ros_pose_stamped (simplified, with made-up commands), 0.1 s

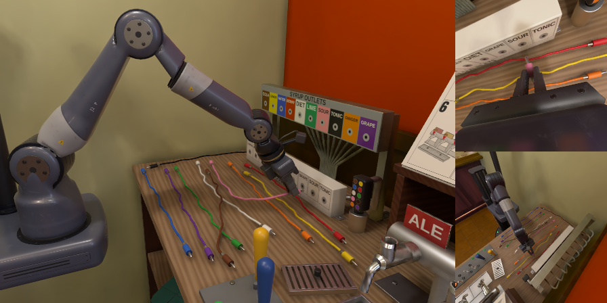R 661 -139 945, 51 -4 -86, -7 -100 0, 13. Base. Camera 164 -813 1335, 38 86 -32, 91 -41 0
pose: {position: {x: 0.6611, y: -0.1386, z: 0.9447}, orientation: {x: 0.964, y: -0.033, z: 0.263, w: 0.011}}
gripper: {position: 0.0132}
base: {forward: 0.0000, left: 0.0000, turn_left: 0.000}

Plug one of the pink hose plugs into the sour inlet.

pose: {position: {x: 0.6750, y: -0.1383, z: 0.9322}, orientation: {x: 0.965, y: -0.007, z: 0.264, w: 0.004}}
gripper: {position: 0.0000}
base: {forward: 0.0000, left: 0.0000, turn_left: -0.001}
